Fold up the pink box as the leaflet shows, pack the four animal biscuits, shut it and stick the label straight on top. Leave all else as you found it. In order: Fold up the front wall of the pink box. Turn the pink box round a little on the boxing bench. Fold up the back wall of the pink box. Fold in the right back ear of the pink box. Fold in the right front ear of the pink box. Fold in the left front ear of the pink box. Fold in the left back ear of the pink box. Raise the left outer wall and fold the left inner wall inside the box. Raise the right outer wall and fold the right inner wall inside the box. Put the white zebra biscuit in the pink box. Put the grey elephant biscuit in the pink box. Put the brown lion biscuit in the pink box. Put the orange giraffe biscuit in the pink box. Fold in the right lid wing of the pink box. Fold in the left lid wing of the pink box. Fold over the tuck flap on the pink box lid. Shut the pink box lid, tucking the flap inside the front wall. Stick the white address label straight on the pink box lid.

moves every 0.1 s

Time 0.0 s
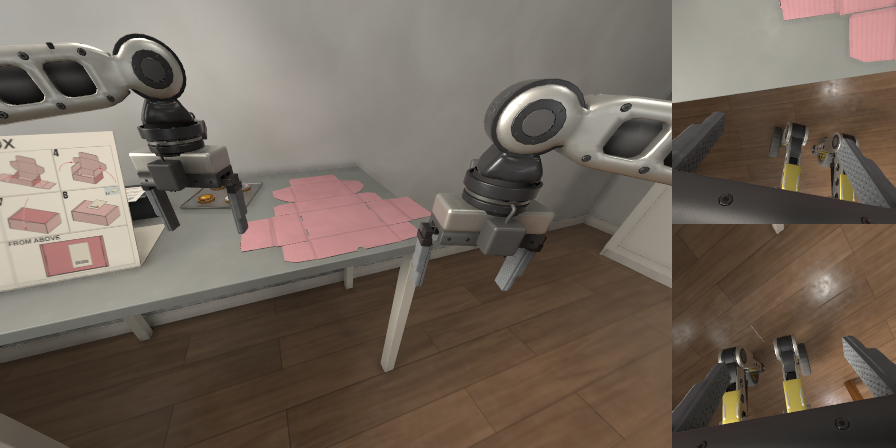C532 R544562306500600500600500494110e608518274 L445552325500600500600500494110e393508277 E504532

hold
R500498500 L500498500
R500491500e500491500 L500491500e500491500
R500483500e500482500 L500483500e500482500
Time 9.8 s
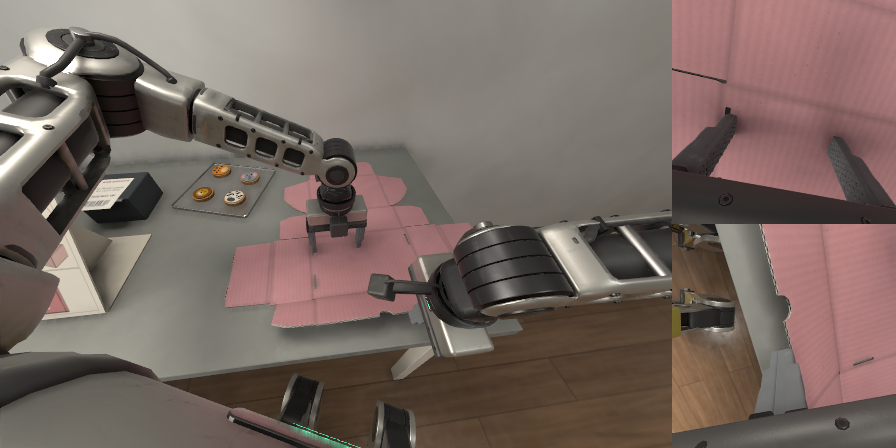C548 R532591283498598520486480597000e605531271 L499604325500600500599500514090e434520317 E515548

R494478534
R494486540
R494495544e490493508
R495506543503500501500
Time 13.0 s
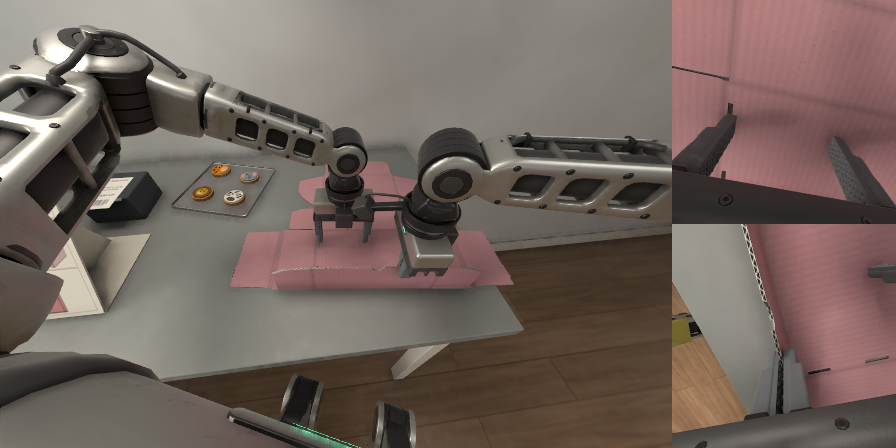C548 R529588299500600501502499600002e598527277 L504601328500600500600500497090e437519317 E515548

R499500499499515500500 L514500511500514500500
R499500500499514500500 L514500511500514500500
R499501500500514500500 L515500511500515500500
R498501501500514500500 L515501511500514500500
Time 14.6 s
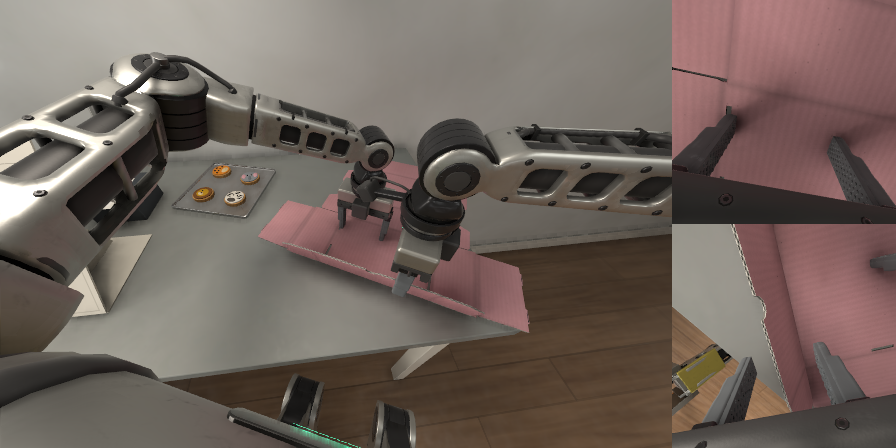C548 R528583294500600500540500592071e597526277 L515604337500600500592500461090e449525319 E515548

R513476482500515501500e516484486
R523483493500525501500
R531493507499530501500
R534501518499531501500
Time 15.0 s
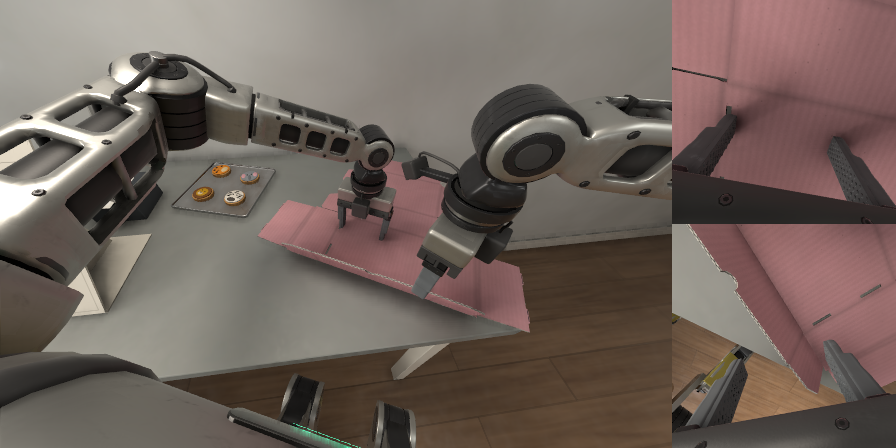C548 R538576293499600500570501571076e606521270 L515603337500600500592500461090e449525319 E515548

R533508526499531501500
R531510532499531501500
R529512537499531501500
R528514539500530501500e502505498
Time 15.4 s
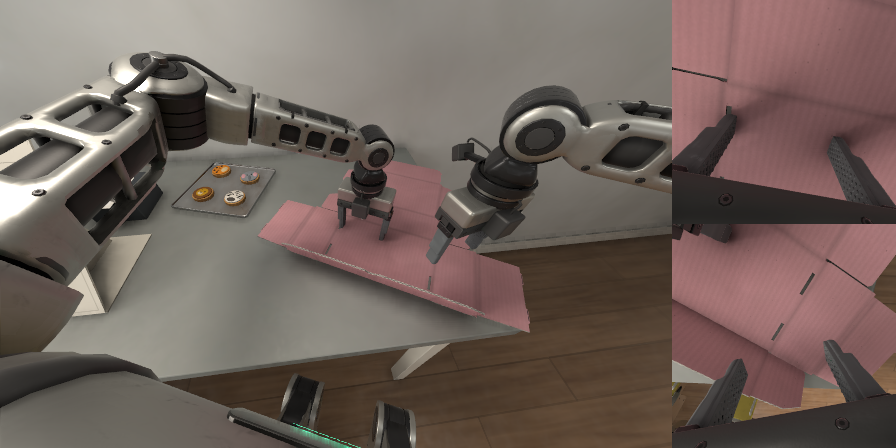C548 R551580307497600500595503532076e611525265 L515603337500600500592500461090e449525319 E515548

R529515540500530501500e500503500
R531514540500531501500
R531514540500531501500
R530516539500530500500
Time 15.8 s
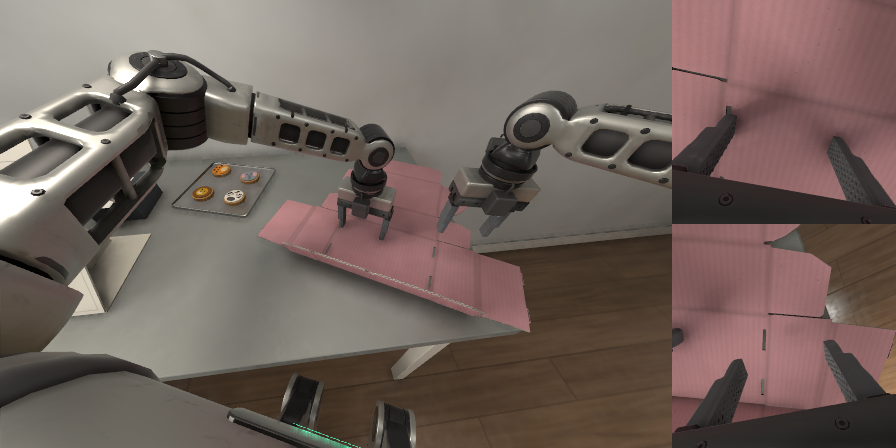C548 R564586324496600501599504486076e610527266 L515603337500600500592500461090e449524319 E515548

R527521537500525500500
R522526533500520500500
R514526524500512500500
R505522514
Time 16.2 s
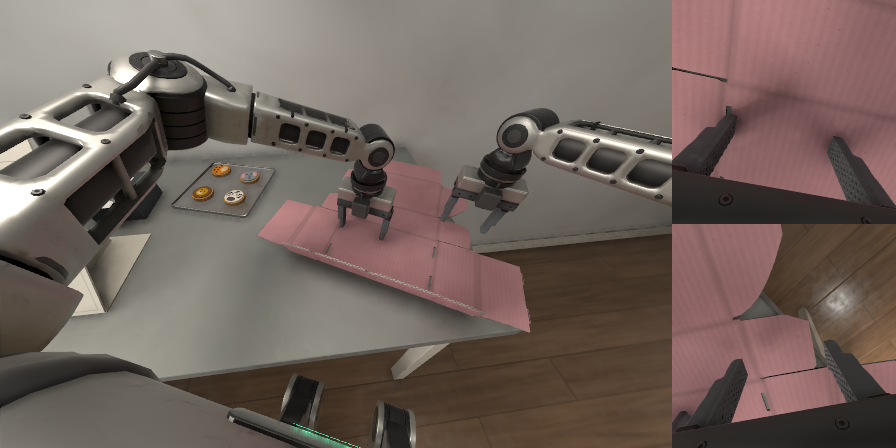C548 R572596336496600501592504462076e606532270 L515603337500600500592500461090e449524318 E515548

R500513506
R499505502501499500500
hold
hold
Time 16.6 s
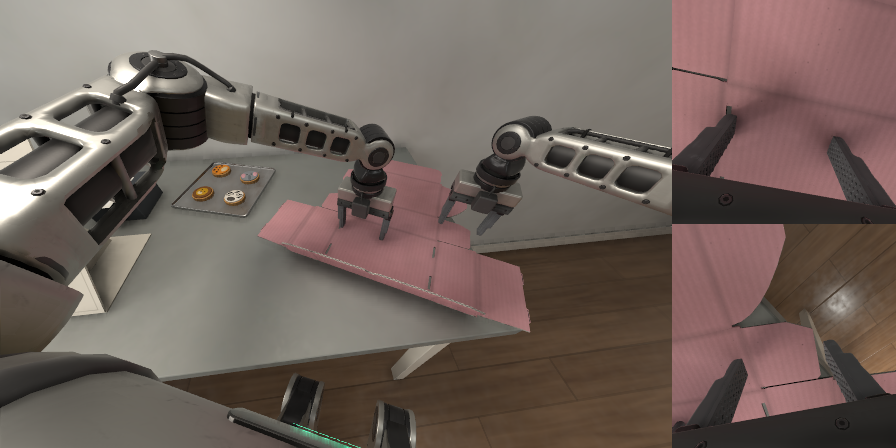C548 R572598336496600502593505462076e605534271 L515603337500600500592500461090e449524319 E515548

R500506501501500504500
R500512501503500507500
R499514501503500507500
R498511502502500505500
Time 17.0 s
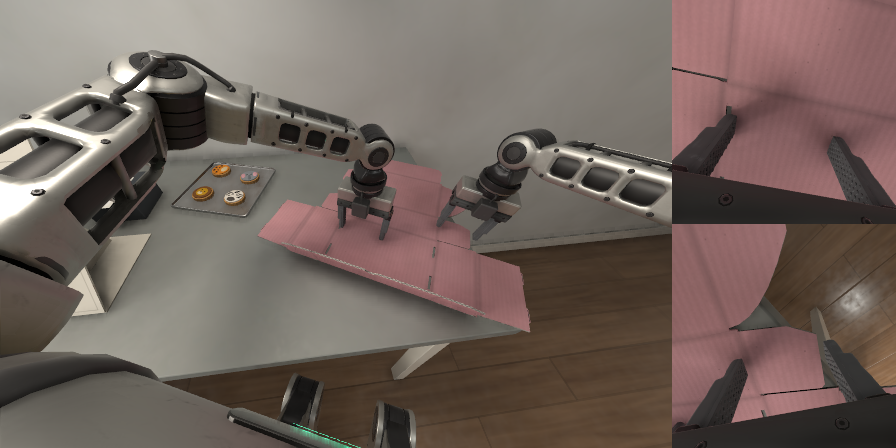C548 R572602336488599505592514463076e607537269 L515603337500600500592500461090e449524319 E515548

R497506503501500503500
R496502502
R496498502500500501500e499497501
R497494502501500502500e501495500
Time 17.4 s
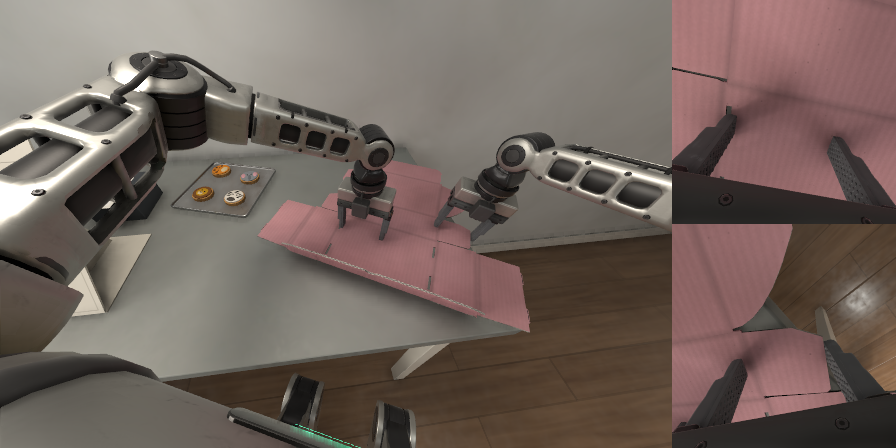C548 R571603337485599506591516463076e607538269 L515603337500600500592500461090e449525319 E515548

R497491502501500503500e503495497
R496490502501499503500
R495484502502499505500
R493478503503500509500
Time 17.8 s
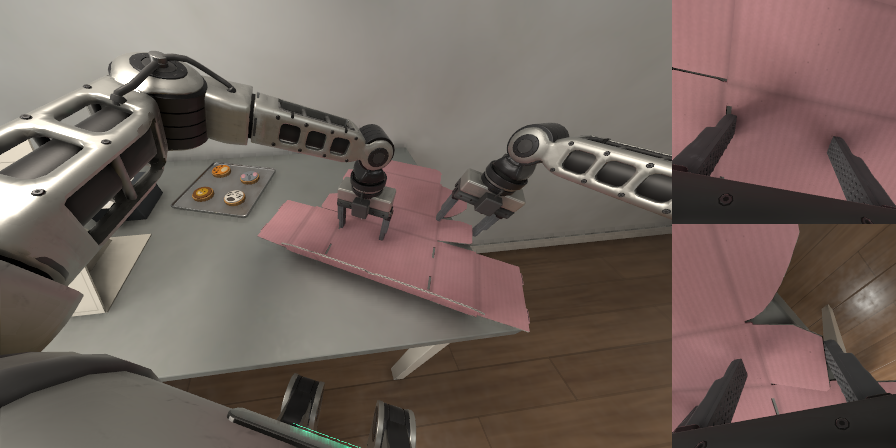C548 R570598337481598508591520463076e608536267 L515603337500600500592500461090e449525319 E515548

R492477504505500512500
R492479504506500515484
R493487504506500515500
R495497504504499514462
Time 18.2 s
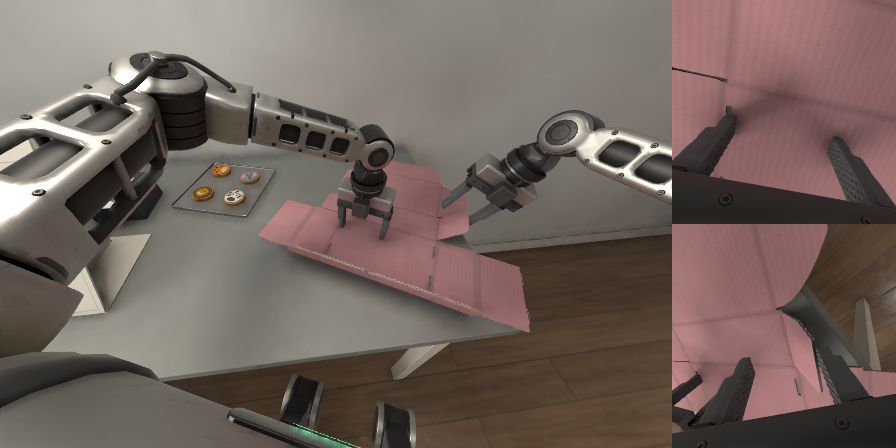C548 R567590339461591516584542466046e612537263 L515603337500600500592500461090e449525319 E515548

R497509506497496513500
R499516508490492513488
R499516509488491511500
R500513509489492507500
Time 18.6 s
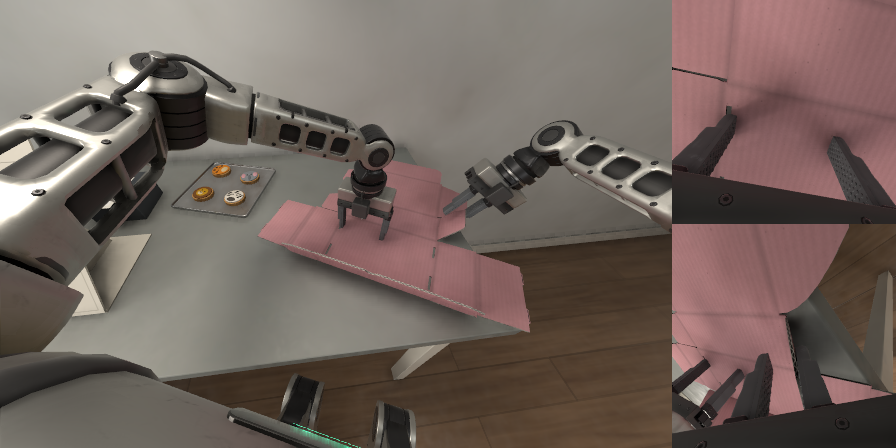C548 R566595342445583499579552468024e606542269 L515603337500600500592500461090e449525318 E515548

R500511509490493505500
R501509506492495504492
R503507502
R504505500499500500484
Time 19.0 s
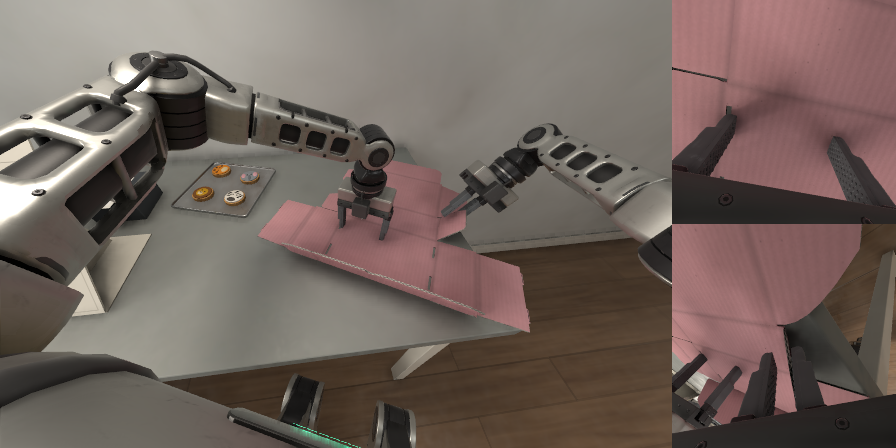C548 R567598343441580489579553469016e593544278 L515603337500600500592500461090e449525318 E515548

hold
hold
hold
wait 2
L494488497
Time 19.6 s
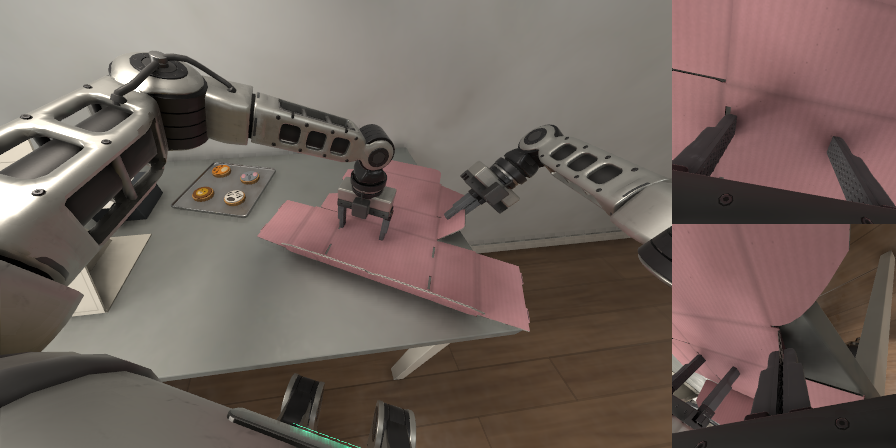C548 R567598343441580488579553468002e593544278 L515603337500600500592500461089e449525319 E515548

R500501501501500500500 L487468495e482478498
R500499501505500500500 L478455497e473471496
R501497500510500501500 L470457499
R501495497518499504500 L464462501
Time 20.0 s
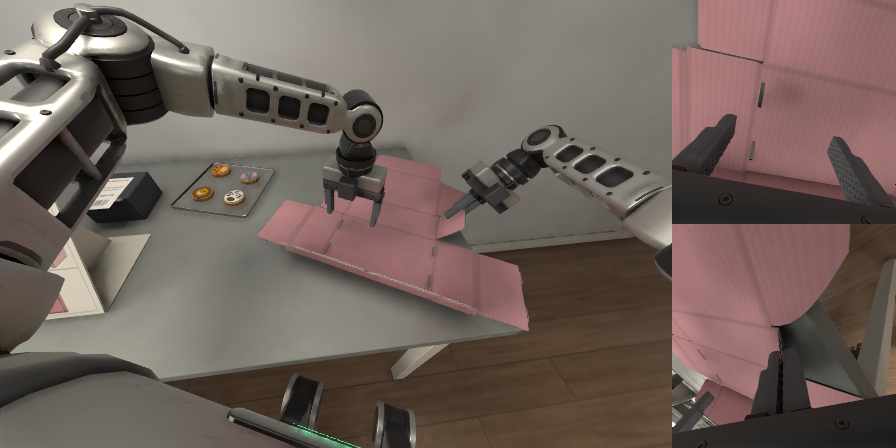C548 R567597343440580493578556473002e598544275 L506588335500600500592500461090e438515317 E515548

R501492495525498505500e543504458 L461465502
R501490492532496506500 L457470501
R499488490536493506500 L454475501
R498488489539490505500 L451483501e456494481
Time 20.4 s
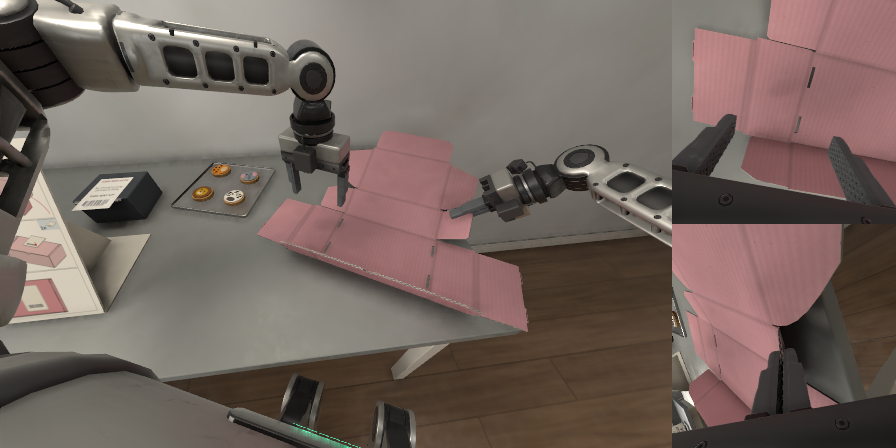C548 R567593339433570523573568504002e614548256 L488574336500600500592500461090e420510311 E515548

R498489488541487504500 L449490500e458498479
R498491487541484502500 L448494500e458504477
R497493486541481500500 L449496500e461507476
R496495485542478497500 L458497500
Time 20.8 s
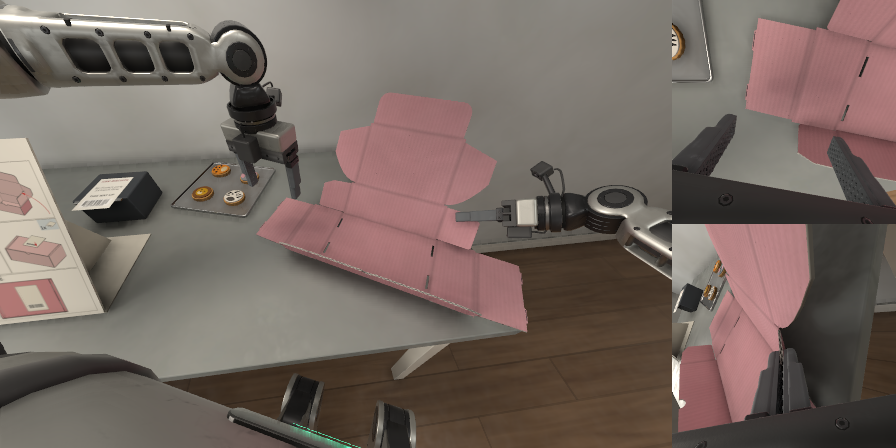C548 R566588334422547542563553557002e620556240 L466571335500600500592500461090e402511301 E515548

R495497484542477494500 L470498500
R495498484540476491500 L485500500
R494499484538477488500e496510495
R493502483537480484500e500504492 L500500500
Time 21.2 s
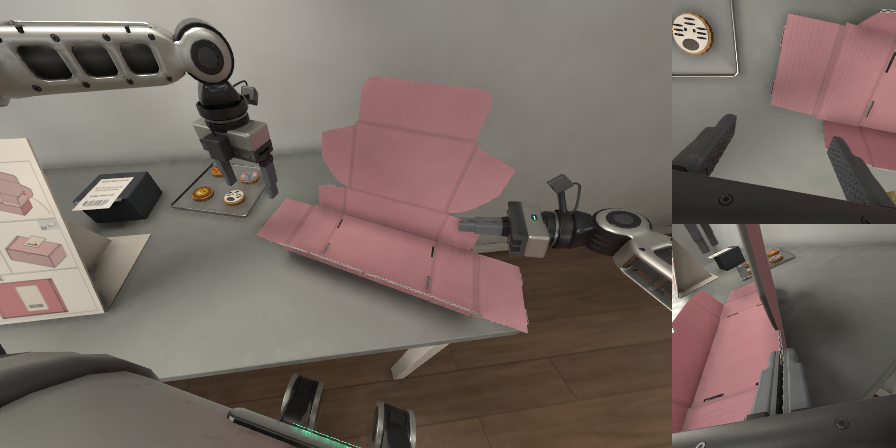C548 R564587327413533537539502592002e618563235 L457570335500600500592500461090e397512296 E515548

R493504482537484482500e502503486
R493507482536487481500e503502481
R493508483535489480500
R493510485534489477500 L500501500
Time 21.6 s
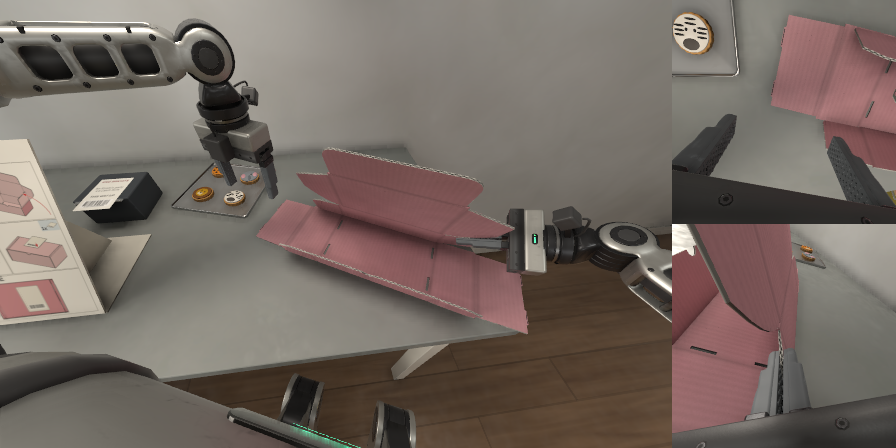C548 R561589320414536537517452586002e619564228 L457570335500600500592500461090e397512297 E515548

R493511487531489476500
R495509491523491481500
R498506495512494488500
R501504500499500499500
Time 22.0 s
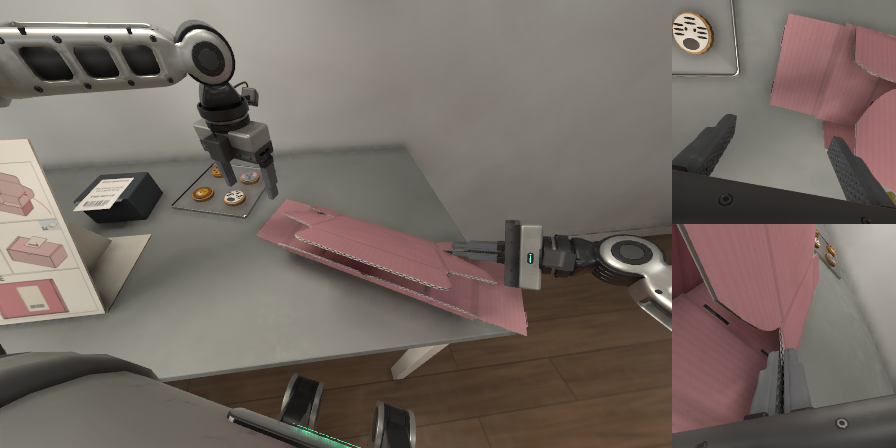C548 R559592316420544541488422561003e620563223 L457571335500600500592500461090e397513297 E515548

R503500505487505510500
R506494511474509520500e498501514
R508489516465512525500
R507491517467512521500
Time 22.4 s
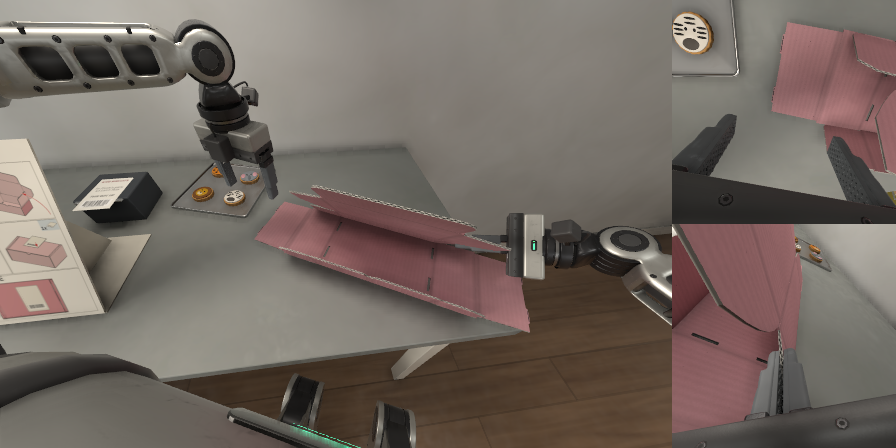C548 R561590319415537537514447584002e619564228 L457570335500600500592500461090e397512297 E515548

R505494514473509515500 L504500499500500500482
R505496512477508512500 L523502496
R505497512476509511500 L544504493500499500500
R507500516469511513500e498495517 L555505491e539490525
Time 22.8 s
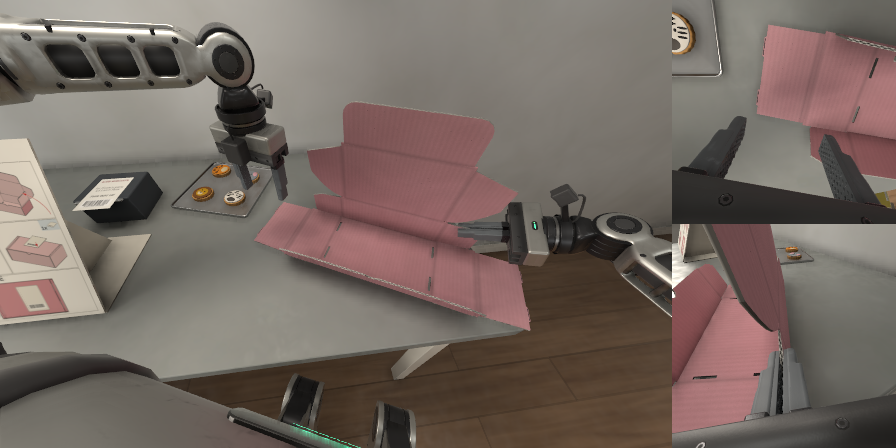C548 R563588325413533535533487594002e618564234 L467571334500600500592500462072e403511301 E515548

R508501519462512515500e496493523 L557505491e544490524
R508502519464508514500e492495528 L556506491e546493522
R506504516471504512534 L556505491e547496519
R503503509484501507500 L555505491500499499500e548497515
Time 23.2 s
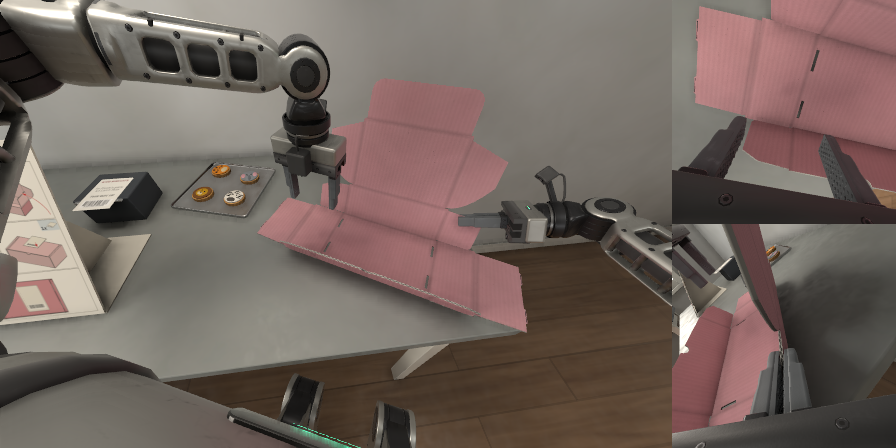C548 R566589333410533528540541582017e615562246 L491574330499600500592501462072e423508311 E515548

R503500502495500502500 L554507491
R510497497 L546519492
R519494494 L535534494
R523492493500500500500 L519547498
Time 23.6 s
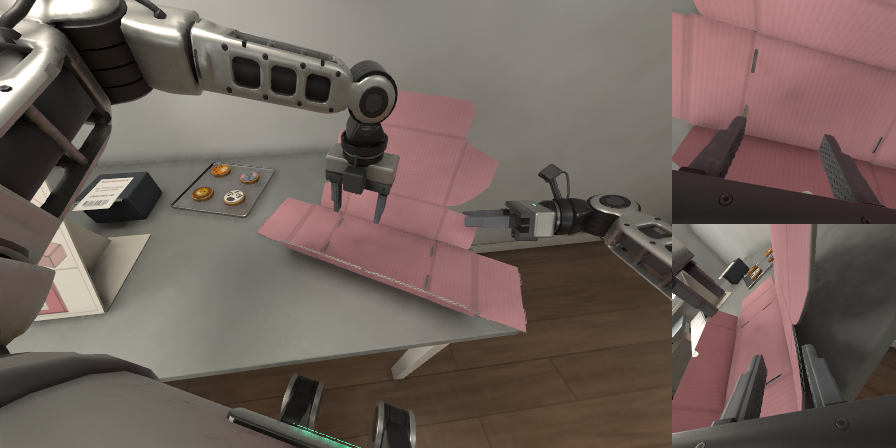C548 R569588333409532527539545580036e615561246 L510579327500600500593500463072e441511316 E515548

R524491493500501499500 L506552500e513525506
R524492494500503492500 L500544500e508520504
R524495496501506485464 L499533500e505514502
R520502502501509477500 L499525500e502511501
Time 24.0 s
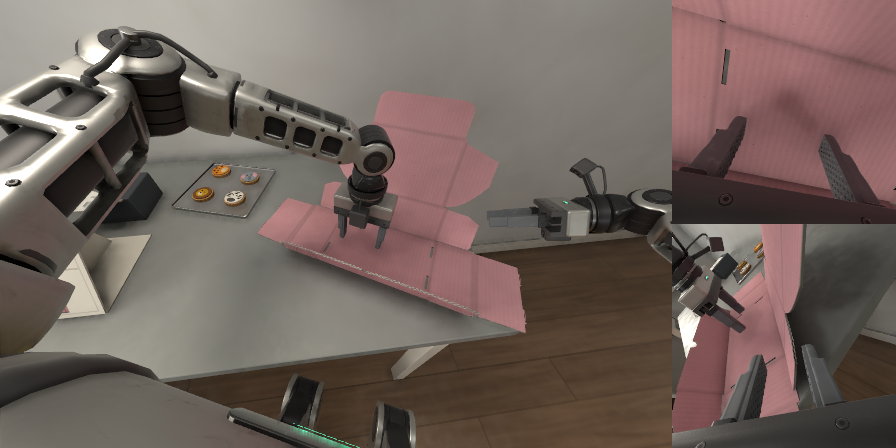C548 R581585330415542531548540578031e619556241 L513601327500600500593500463072e446520318 E515548

R517509510501512472500 L499519500e503510501
R513514515501512470500 L500510500e503507501
R511518517501512470500
R509519518501513470500
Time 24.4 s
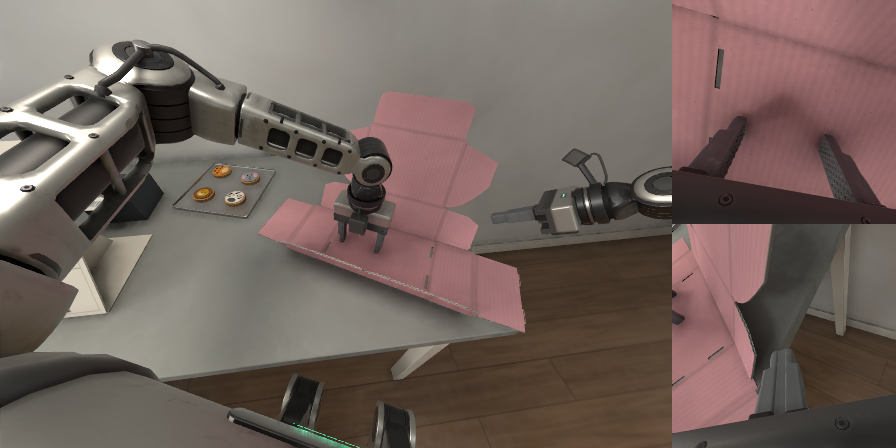C548 R587590335446572545572512568000e623549239 L513604327500600500593500463072e447522318 E515548

R508516517501512471500
R505509512501507482500
R503504506501503493500
R502502501
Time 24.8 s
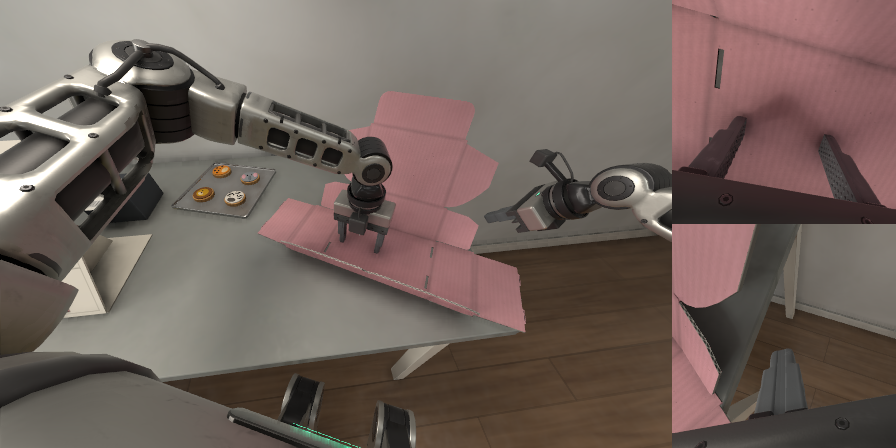C548 R589594340473582551580490559000e622546243 L513604327500600500593500463072e447522318 E515548

hold
R497501502
R481501506500501501500
R465500507500502500500
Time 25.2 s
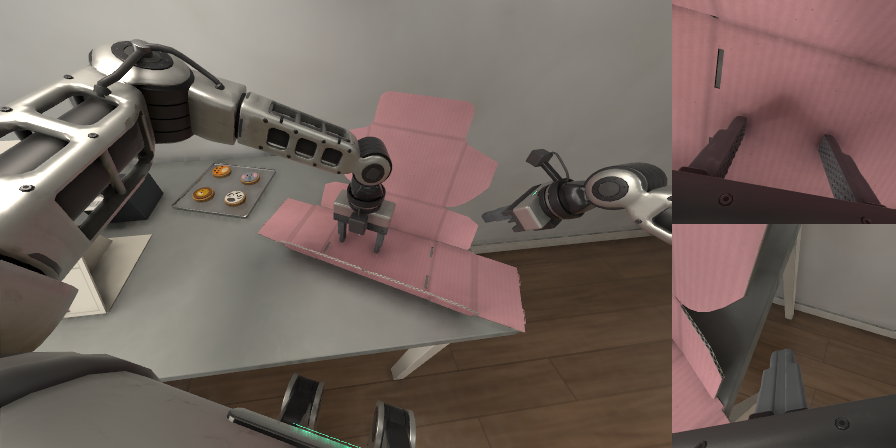C548 R585594341473582551581490558000e621547244 L513604327500600500593500463072e446522318 E515548

R468496490500503497500
R479492470501503494500
R479491459505504490500
R468495458507504487500
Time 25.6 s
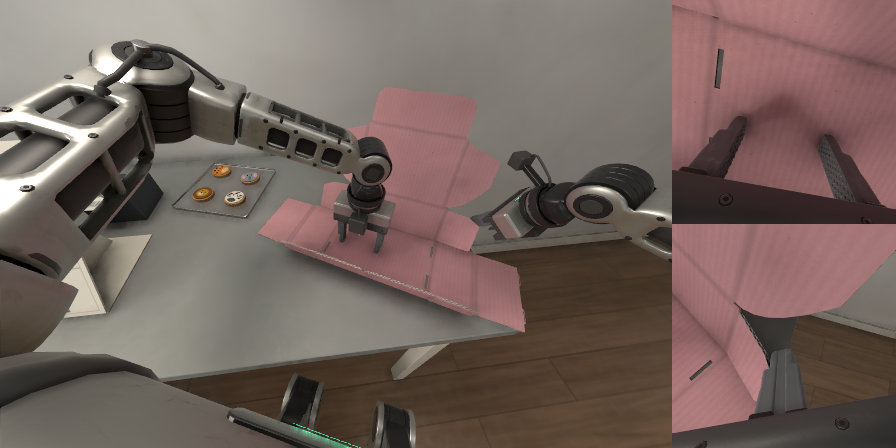C548 R574590331484581556582479553000e623546241 L513604327500600500593500463072e446522319 E515548

R456504468499503489500e493505517
R452506484490503492500
R452512501481504501500
R455518512478506512500
